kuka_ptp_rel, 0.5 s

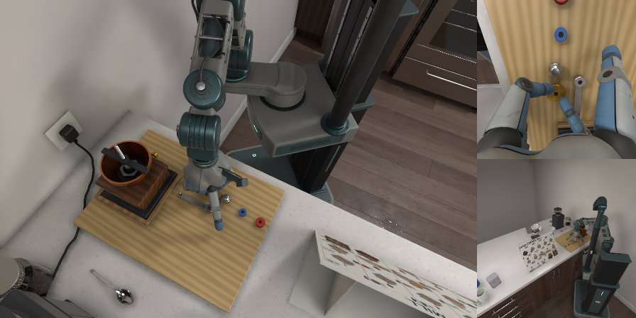R joints 21 -88 19 101 0 60 67, 362 299 954, 0 0 -100, 100 0 0, 21, tips 0 -20 156, 109 0 150, 0 20 156, -104 0 153. Torso joints 578. Base. Camera 377 648 1699, -13 -49 -87, -97 24 1

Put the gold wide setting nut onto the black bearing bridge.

PTP_REL {A1 -2.92, A2 6.30, A3 -6.18, A4 -9.17, A5 -0.63, A6 15.16, A7 -25.01}
GRIP(6.0)
SET_index({index_x -0.7, index_y 0.0, index_z 0.0})
SET_ring({ring_x 6.9, ring_y 0.0, ring_z 3.6})
